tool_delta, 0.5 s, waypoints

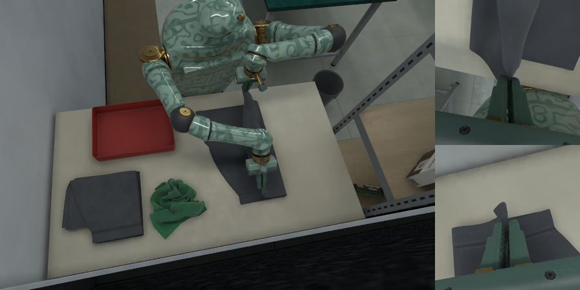R 235 1027 245, 12 77 -63, -98 0 -19, 7. L 173 917 632, -1 100 7, -98 0 -19, 4. Base. Camera 1136, 5 93 37, 100 -6 0

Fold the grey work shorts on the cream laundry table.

R492509510504500501498 L500516510500496500496 B500500500
